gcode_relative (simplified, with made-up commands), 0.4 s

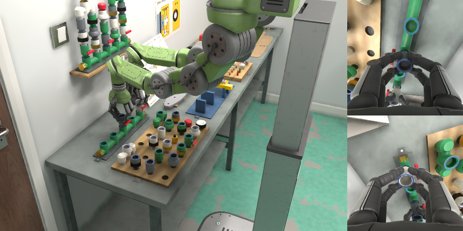R 606 -148 91, 0 1 -100, -97 22 1, 6, tips 19 -9 146, 18 13 146, -18 15 146, -18 -12 146. L 604 4 87, 2 -2 -100, 98 20 2, 6, tips 19 9 145, 18 -13 145, -18 -14 146, -18 12 145. Base. Camera -179 1073 904, 37 -76 -53, -90 -44 0

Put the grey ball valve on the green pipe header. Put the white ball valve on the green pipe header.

T1 G91 G1 X-0.6 Y-0.4 Z-20.2 A0.0 B0.0 C0.0 S0.2
T1 M100 (index) 0.0 -1.3 -0.4
T1 M100 (ring) 0.0 -1.1 1.3
T2 G91 G1 X-0.3 Y0.5 Z7.7 A0.0 B0.0 C0.0 S0.4
M100 (base) 0.3 -0.1 -0.1
